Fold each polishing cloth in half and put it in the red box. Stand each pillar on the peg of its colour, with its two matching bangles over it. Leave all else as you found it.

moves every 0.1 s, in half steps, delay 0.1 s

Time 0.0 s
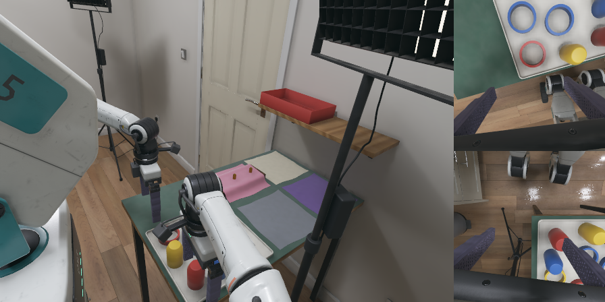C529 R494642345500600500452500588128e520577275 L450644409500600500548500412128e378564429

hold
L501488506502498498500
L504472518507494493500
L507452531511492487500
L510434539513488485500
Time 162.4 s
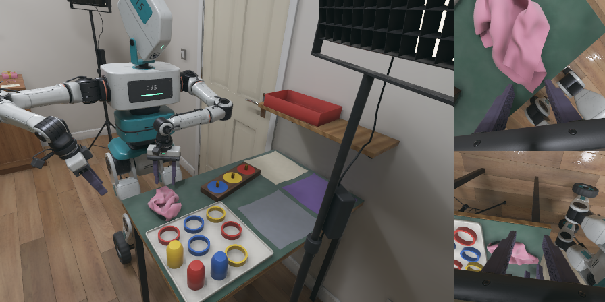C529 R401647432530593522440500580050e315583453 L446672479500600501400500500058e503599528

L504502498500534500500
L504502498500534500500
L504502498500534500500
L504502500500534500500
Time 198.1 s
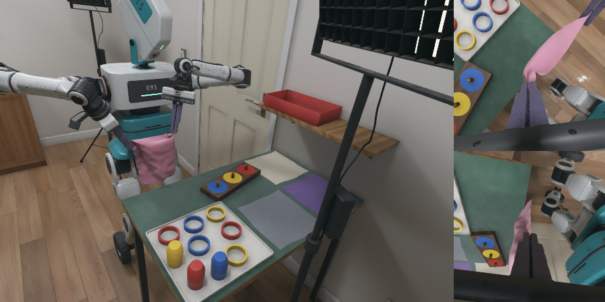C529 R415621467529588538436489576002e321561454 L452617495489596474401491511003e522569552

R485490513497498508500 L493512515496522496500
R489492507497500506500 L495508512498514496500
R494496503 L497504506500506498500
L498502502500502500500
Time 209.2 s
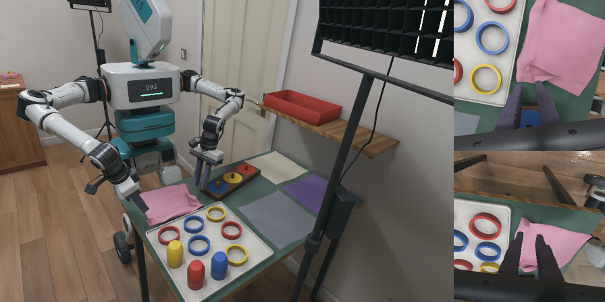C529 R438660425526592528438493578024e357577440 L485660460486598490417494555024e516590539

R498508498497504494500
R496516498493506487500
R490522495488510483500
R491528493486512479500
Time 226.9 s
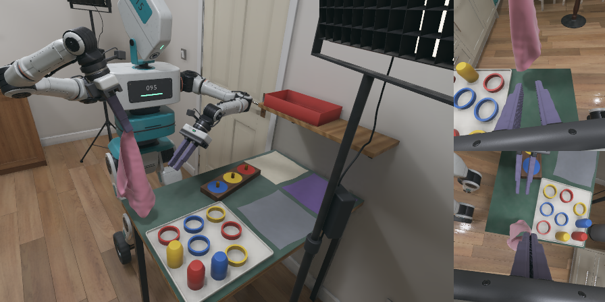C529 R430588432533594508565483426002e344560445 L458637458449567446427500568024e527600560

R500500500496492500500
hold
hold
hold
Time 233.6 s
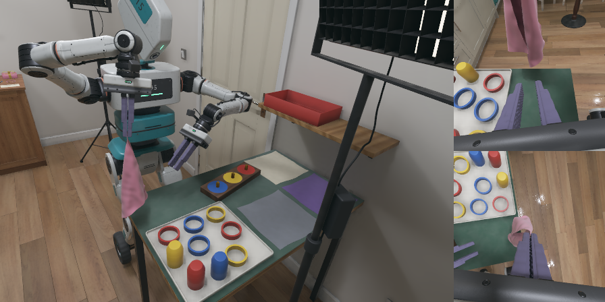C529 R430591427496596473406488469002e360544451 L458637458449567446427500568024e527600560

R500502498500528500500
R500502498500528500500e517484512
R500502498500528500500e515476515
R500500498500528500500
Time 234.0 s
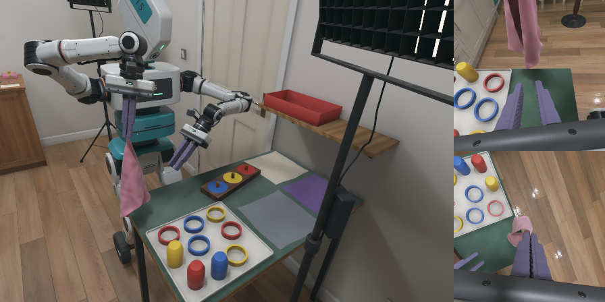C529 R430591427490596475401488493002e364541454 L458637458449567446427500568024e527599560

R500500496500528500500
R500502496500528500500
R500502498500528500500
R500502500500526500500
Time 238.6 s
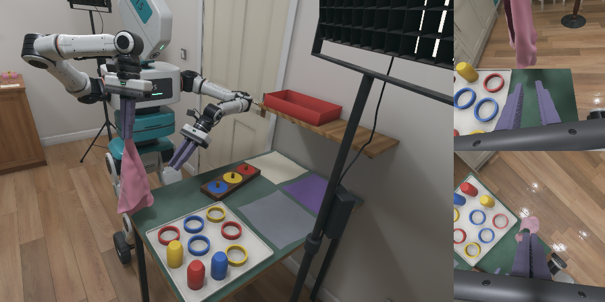C529 R430591426498597477404505529002e358539455 L458637458449567446427500568024e527599560

R500498500496498484500
R500498500496498484500
R500498500496498484500
R500498500495498486500
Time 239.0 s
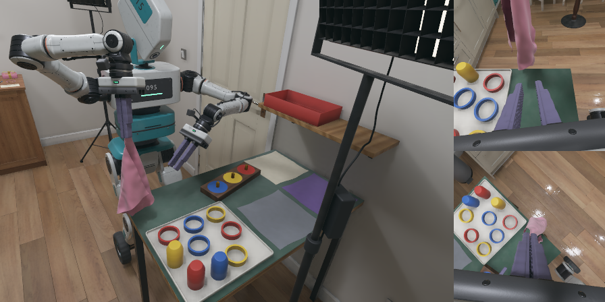C529 R430591426509596474405516527002e352540455 L458637458449567446427500568024e527599560

R500498500497498488500
R500498500499500492500
hold
hold
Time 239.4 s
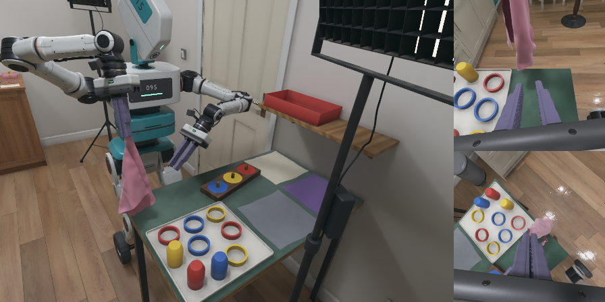C529 R430591426518594471407525526002e345542454 L458637458449567446427500568024e527599560

hold
hold
hold
hold
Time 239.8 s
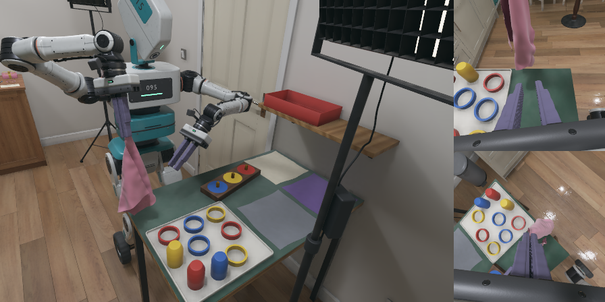C529 R430591426518594471407525526002e345542454 L458637458449567446427500568024e527599560

hold
hold
hold
hold
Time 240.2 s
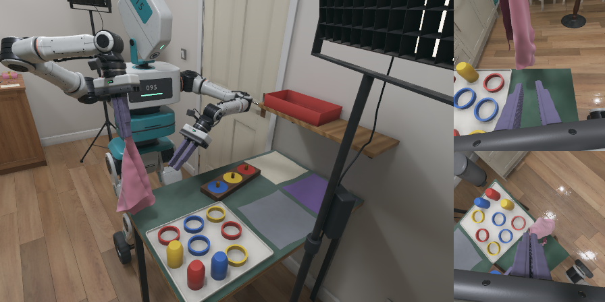C529 R430591426517594471407525526002e345542454 L458637458449567446427500568024e527599560

hold
hold
hold
hold
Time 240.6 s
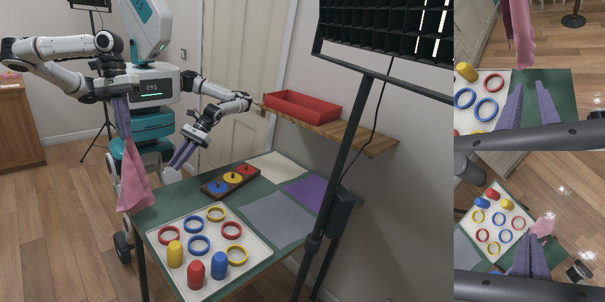C529 R430591426517594471407525526002e345542454 L458637458449567446427500568024e527599560

hold
hold
hold
hold
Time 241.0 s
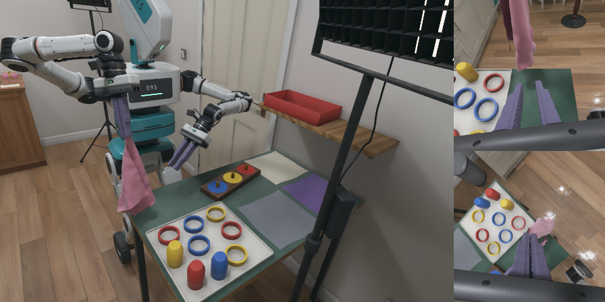C529 R430591426517594471407525526002e345542454 L458637458449567446427500568024e527599560

hold
hold
hold
hold
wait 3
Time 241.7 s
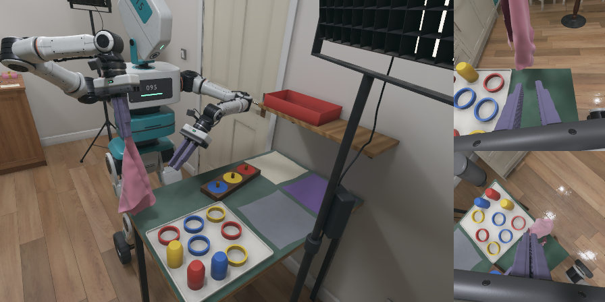C529 R430591426517594471407525526002e345542454 L458637458449567446427500568024e527599560

hold
hold
hold
hold
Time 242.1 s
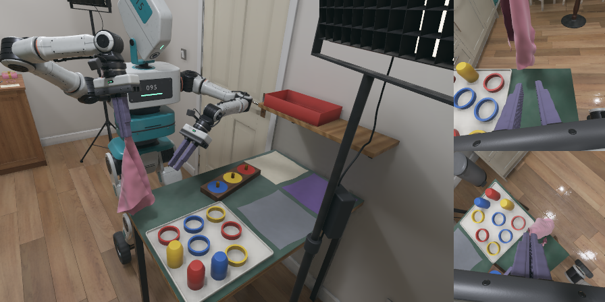C529 R430591426517594471407525526002e345542454 L458637458449567446427500568024e527599560

hold
L498500484496500504500
L493502465491502509500
L489504449487502513500
L486504436485502515500
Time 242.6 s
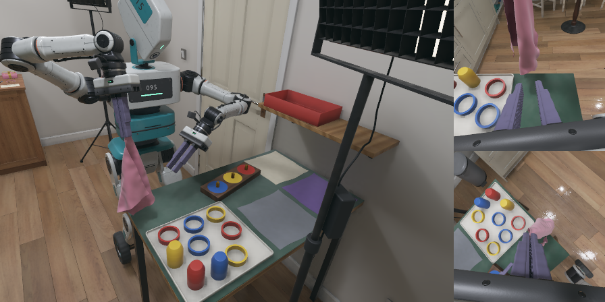C529 R430591426517594471407525526002e345542454 L457637453446562444428500569024e526602559

L484502432482502516500
L486504434482502516500
L491502449485502513500
L495502465489500509500
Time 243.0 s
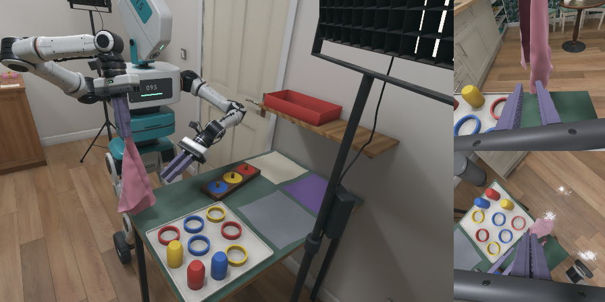C529 R430591426517594471407525526002e345542454 L454638439438548438429499571024e520611552

L498500482
L499500494498500502500
hold
hold
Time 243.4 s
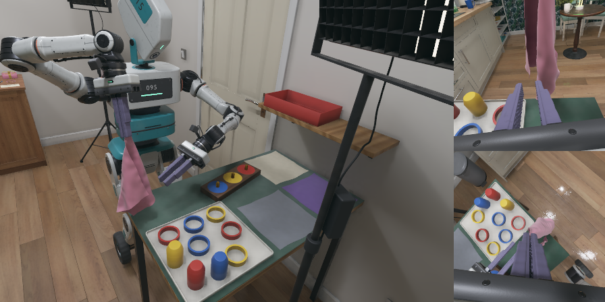C529 R430591426517594471407525526002e345542454 L453638435436544437430500571024e517615550

hold
L495502493498498502493
L485506487493498505500
L478510480491496509500
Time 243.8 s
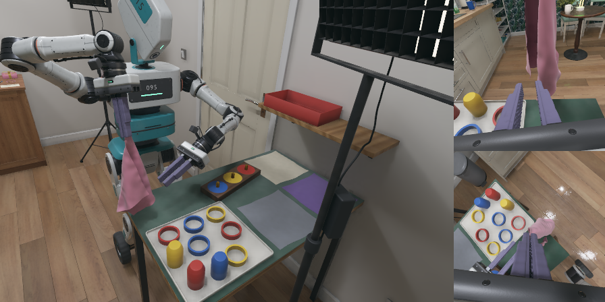C529 R430591426517594471407525526002e345542454 L452639434436541435429500570024e515617549

L474512475489496511500
L472512473489496509500
L472512473491496507500
L473512471
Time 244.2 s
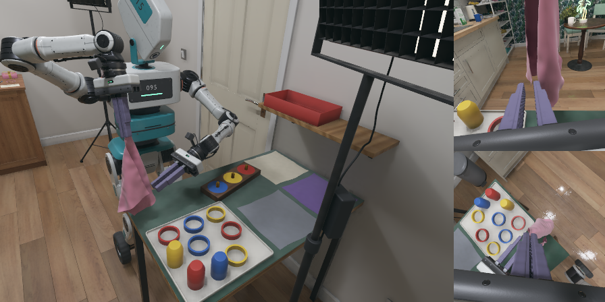C529 R430591426517594471407525526002e345542454 L447641429435533431427500569017e511622548

L473512469498498502500e476504474
L473514471
L477514472
L480510478
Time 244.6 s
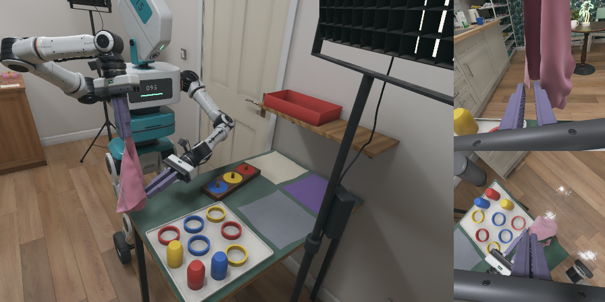C529 R430591426517594471407525526002e345542454 L440644422435531430427500568017e504625541

L487506485
L495504493
hold
hold
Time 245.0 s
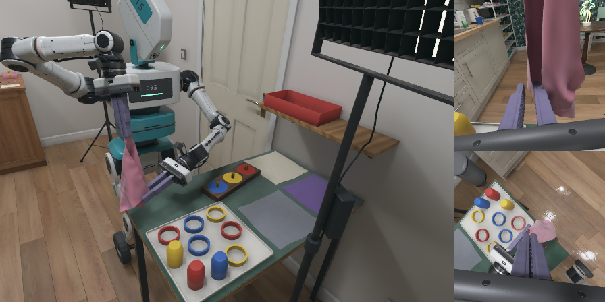C529 R430591426517594471407525526002e345542454 L438645420435531430427500568017e501625539

L500500500
hold
hold
hold
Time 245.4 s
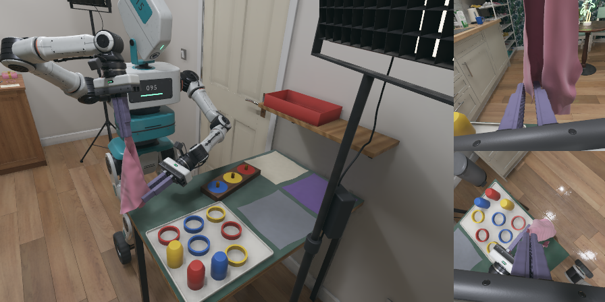C529 R430591426517594471407525526002e345542454 L438645420435531430427500568017e502625539

hold
hold
hold
hold
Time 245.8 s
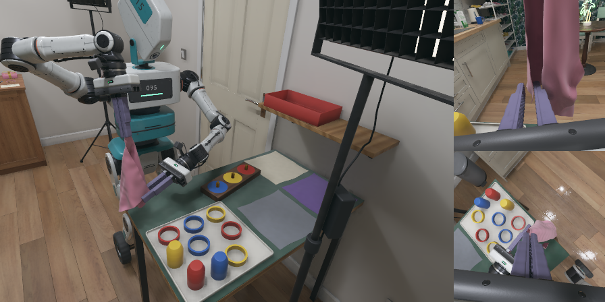C529 R430591426517594471407525526002e345542454 L438645420435531430427500568017e502625539

hold
hold
hold
hold
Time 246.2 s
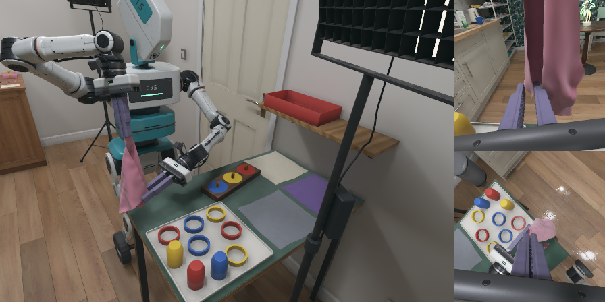C529 R430591426517594471407525526002e345542454 L438645420435531430427500568017e502625539

hold
hold
hold
hold
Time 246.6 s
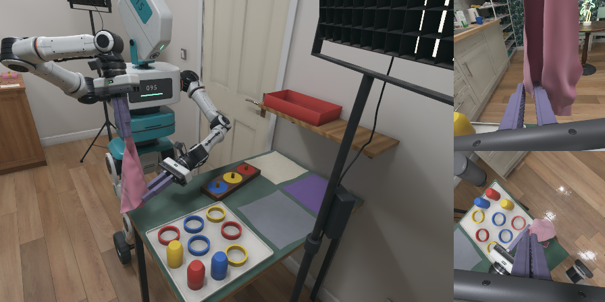C529 R430591426517594471407525526002e345542454 L438645420435531430427500568017e502625539

hold
hold
hold
hold
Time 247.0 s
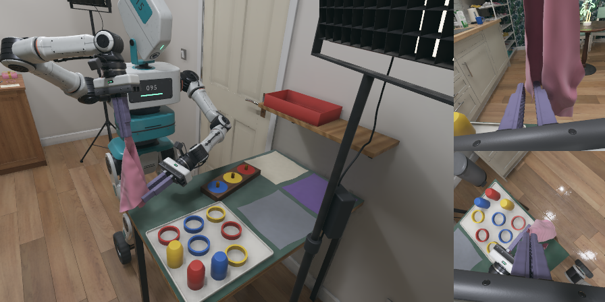C529 R430591426517594471407525526002e345542454 L438645420435531430427500568017e502625539

hold
hold
hold
hold
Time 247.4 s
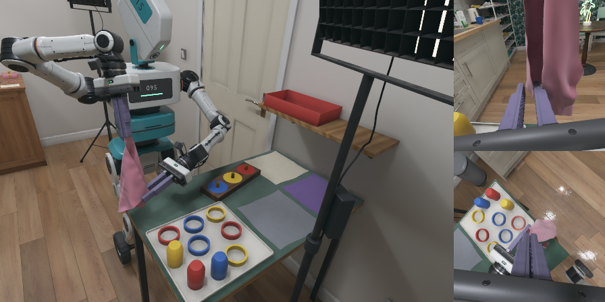C529 R430591426517594471407525526002e345542454 L438645420435531430427500568017e502625539

hold
hold
hold
hold
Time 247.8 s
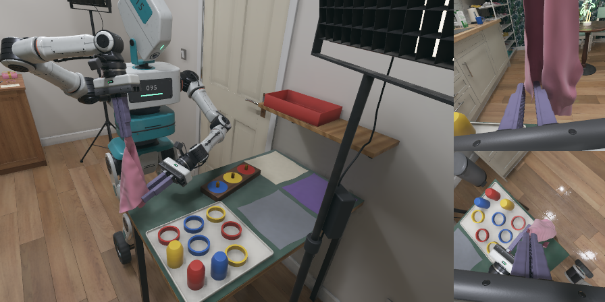C529 R430591426517594471407525526002e345542454 L438645420435531430427500568017e502625539

hold
L500500500500500500492
L500500500500500500492
L500500500500500500492
hold
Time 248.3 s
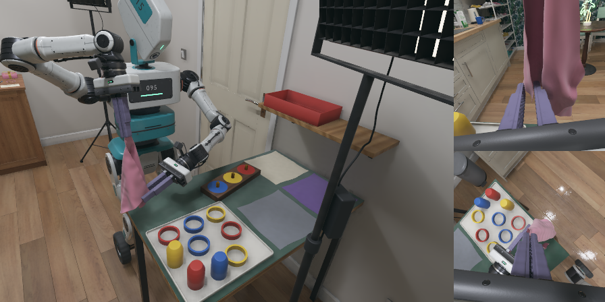C529 R430591426517594471407525526002e345542454 L438645420435531430427500568008e502625539

L500500500500500500495
hold
hold
hold
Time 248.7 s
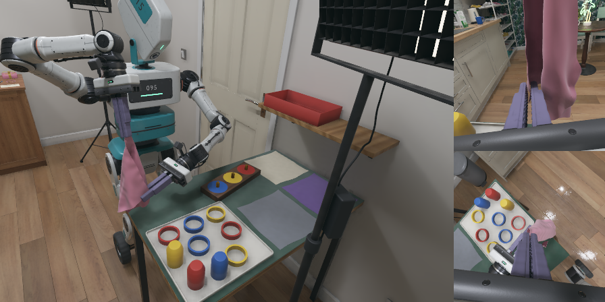C529 R430591426517594471407525526002e345542454 L438645420435531430427500568004e502625539

hold
hold
hold
hold
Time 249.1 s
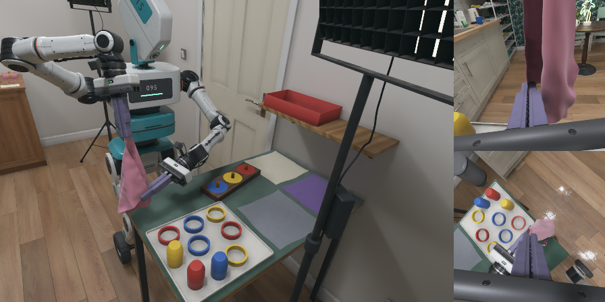C529 R430591426517594471407525526002e345542454 L438645420435531430427500568002e502625539

hold
hold
hold
hold
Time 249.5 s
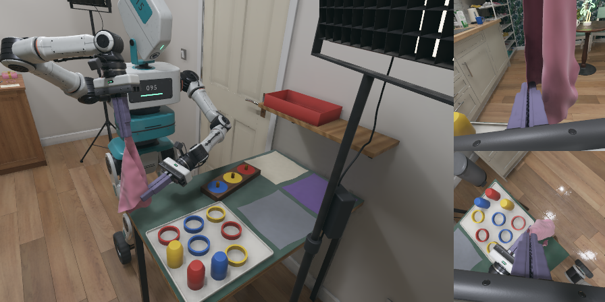C529 R430591426517594471407525526002e345542454 L438645420435531430427500568002e502625539

hold
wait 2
R500500502498492500500 L503498506502502498500
R497502506498484500500 L507496513504502496500
R495504508498476500500 L510494521507502495500
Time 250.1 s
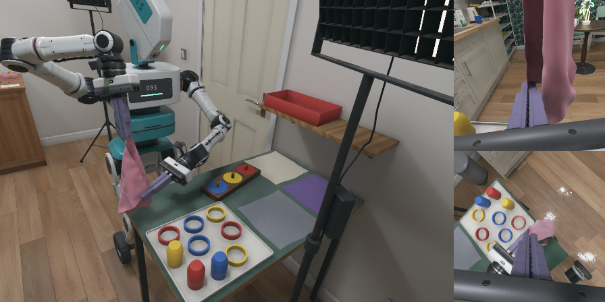C529 R430591426519594471405525520002e344543454 L439645421435533431427500568002e503624540

R493504509498472500500 L512492525509502495500
R493504509498470502500e478508500 L512492527511504495500
R493506509498468502500 L514490527511504495500
R493506511496468502500 L514490527509504495500
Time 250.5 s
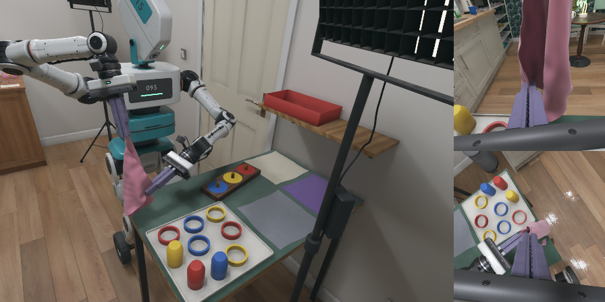C529 R429592428524594474403525501002e341545454 L441643426435539434428498570002e507620542

R491506511496470502500 L514492525509504493500
R491504509498470502500 L512492527509502493500e523470508
R493504511498468502500 L512490527509502495500e523468508
R493506511498468502500 L514490527511504495500e517474508
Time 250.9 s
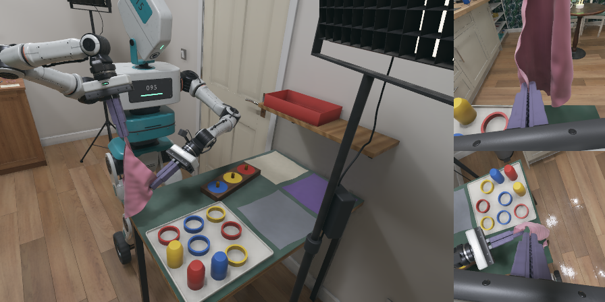C529 R427593430528593478405523478002e336548453 L444641432437546438429498571002e512615544

R493508511498470502500 L512490527511504493500
R491508513498470502500 L512490527509504493500
R491508513498470502500 L509492529509504495500
R491508513498470502500 L509492531509502493500
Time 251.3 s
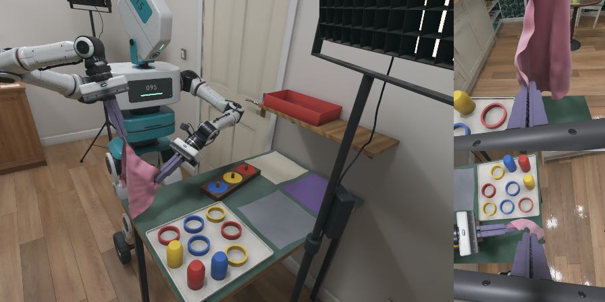C529 R425594433532593483413521456002e332551453 L447639438437554443431496572002e516609546

R491508515496468500500 L509492531509502491500
R491508515496468496500 L509488533509502489500
R493510515498470496500 L509488535507502489500
R492510517498470496500 L507488535507502487500
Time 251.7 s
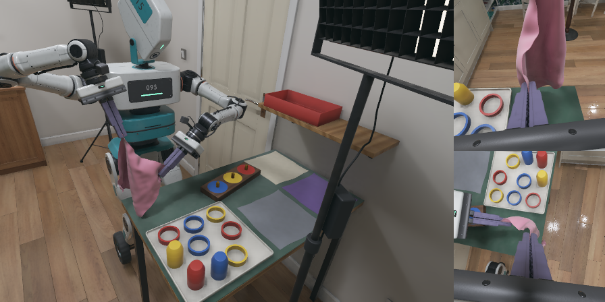C529 R423596436536592489426521436002e328555452 L449637445441561447431497573002e520604548

R492510517497470494500 L507488535507502487500
R490512517497470494500 L505488537507502487500
R490512519499470494500 L504488539507502487500
R490512519499470494500 L505488537507502487500
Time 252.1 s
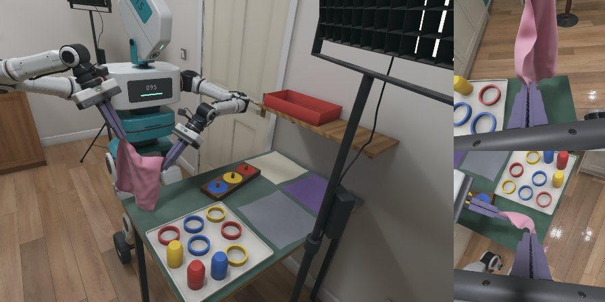C529 R421599441543590497446522419002e322562453 L451634454448571452432500573002e523596551

R490512519499470494500 L505488537507500487500e509466509
R490512519496470496500 L505490537507500487500e507462507
R490512521496470496500e483514506 L505488537507502487500
R490512519498470496500e483510506 L505488537507502489500
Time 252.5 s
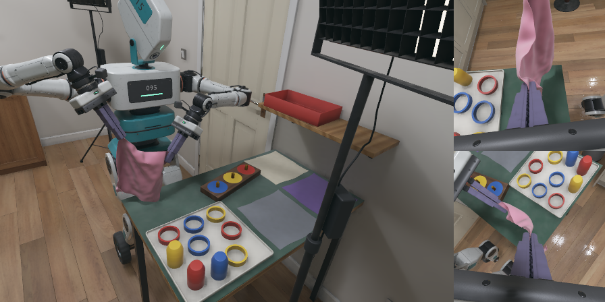C529 R419601444546589504464522409002e319566454 L452632461455577455432503573002e525590552

R490512521499468494500 L504488539507502487500
R490514521497468494500 L502488538507502487500
R490514521497470494500 L501488536507502487500
R488516523497472492500 L500488538509502489500
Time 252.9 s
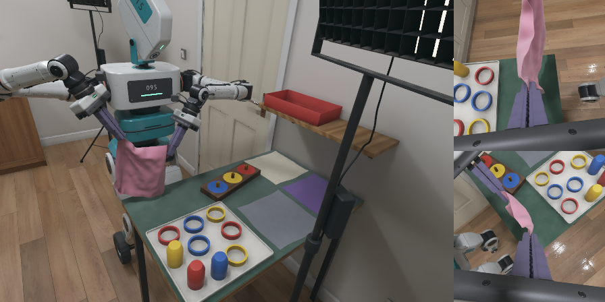C529 R417604449548587513488521403002e315569455 L452629469462583459433506574002e526584554

R488518525495472489500 L500486542509502489500
R488518525495472487500 L498486544509502489500
R487518527495472487500 L498486544509502489500
R487518527495472487500 L498486542509502489500
